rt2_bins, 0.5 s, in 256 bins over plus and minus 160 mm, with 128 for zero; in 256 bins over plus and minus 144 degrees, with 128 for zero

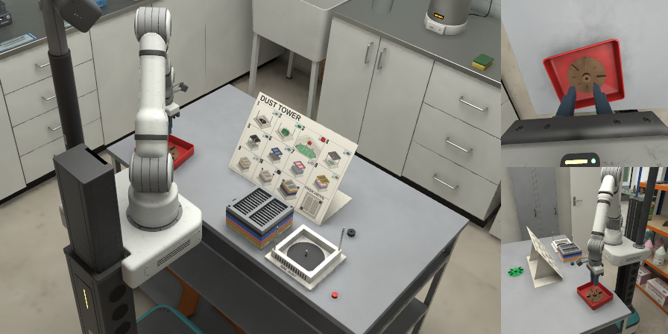R 385 337 966, 0 1 -100, 2 -100 -1, 29. Base. Camera -715 -1027 2283, 58 50 -65, 69 -73 6

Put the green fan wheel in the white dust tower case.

0 141 129 130 128 128 124 188 128 128 128
